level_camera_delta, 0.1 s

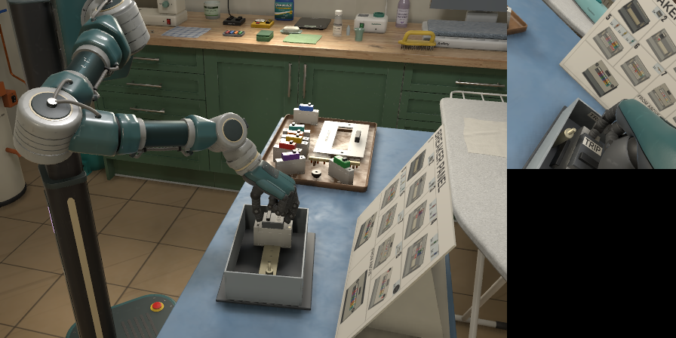R 42 616 904, -1 100 -1, 99 1 -14, 31, tips 14 13 124, 14 72 124, 6 45 63, -11 43 56, -22 42 51. Base. Camera 695, 0 48 88, 100 1 0

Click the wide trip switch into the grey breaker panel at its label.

R505473511501501499509t501492500i500512501m500499504r500500503l501498502 B500500500
